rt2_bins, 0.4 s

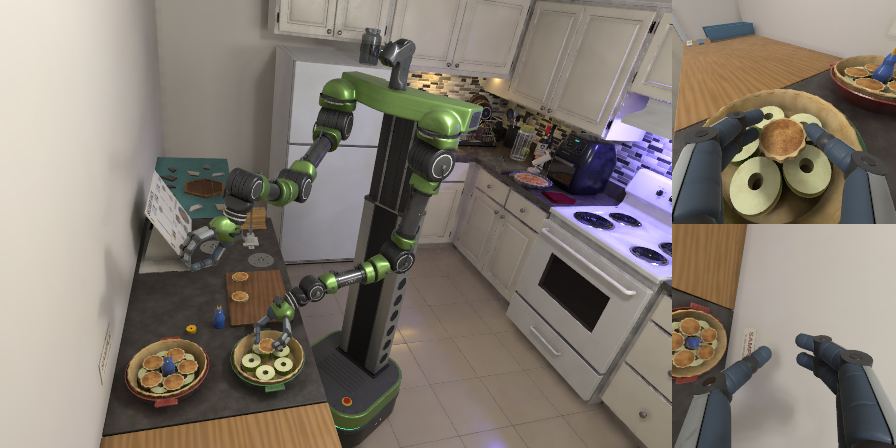R 865 50 1281, 88 1 -48, 48 -6 87, 26, tips 0 -22 145, 12 21 147, -12 21 146. L 662 126 938, 83 43 -35, 40 -90 -15, 48, tips 0 32 145, 12 -30 147, -12 -35 146. Camera 1327 875 1916, -68 -56 -47, -68 72 13

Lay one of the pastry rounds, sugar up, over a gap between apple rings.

0 128 128 128 128 128 128 201 128 128 128 128 128 128 128 128 128 140 169 121 129 132 174 166 128 128 128 128 128 128 128 128 128
